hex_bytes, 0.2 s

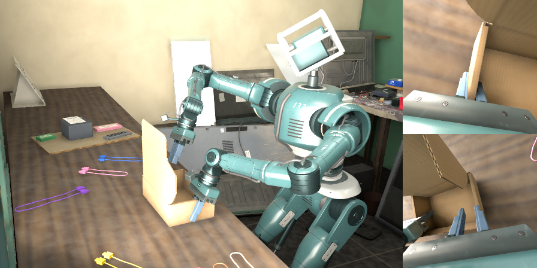R -83 588 1470, -32 89 -34, -41 19 89, 22. L -7 697 1252, -36 92 -18, -44 0 90, 9. Base. Camera 1516, 1 31 95, 100 -3 0

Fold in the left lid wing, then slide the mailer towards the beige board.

74D88D879696738732CC8800800800800800800F10800800800
